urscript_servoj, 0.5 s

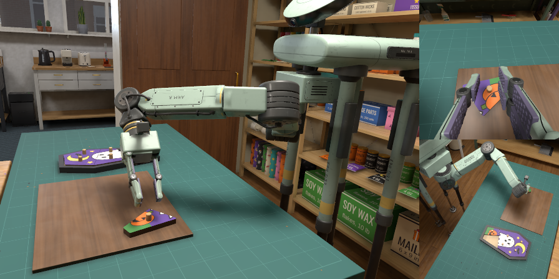R joints -67 112 95 97 110 113 -122, 691 339 79, -13 76 -64, 99 16 0, 31. Torso joints 582. Base. Camera 710 969 393, -22 -93 -29, -98 22 5
servoj([-1.1659, 1.9480, 1.6549, 1.7004, 1.9206, 1.9684, -2.1256])
rq_move(189)
set_torso([0.582])
set_base([0.000, 0.000, 0.0000])

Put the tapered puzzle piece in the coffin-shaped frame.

servoj([-1.1599, 1.9367, 1.6690, 1.6978, 1.9309, 1.9667, -2.1381])
